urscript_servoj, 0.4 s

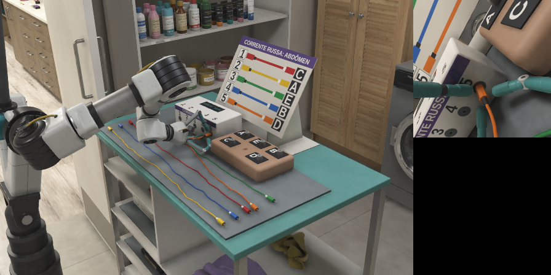R joints 122 18 -131 115 -158 70 124, 717 -28 39, 93 9 -36, -36 -3 -93, 29, tips 0 -21 167, 18 12 167, -18 10 167. Torso joints 252. Base. Camera -175 -1384 832, 49 75 -44, 83 -56 -4
servoj([2.1207, 0.3070, -2.2799, 2.0122, -2.7651, 1.2130, 2.1721])
rq_move(212)
set_thumb([0.000, -0.021, 0.167])
set_index([0.018, 0.012, 0.167])
set_middle([-0.018, 0.010, 0.167])
set_torso([0.252])
set_base([0.000, 0.000, 0.0000])

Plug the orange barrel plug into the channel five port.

servoj([2.2488, 0.3252, -2.2701, 2.1162, -2.6375, 1.1565, 2.1133])
rq_move(205)
set_index([0.024, 0.012, 0.169])
set_torso([0.251])
set_base([0.000, 0.000, -0.0004])
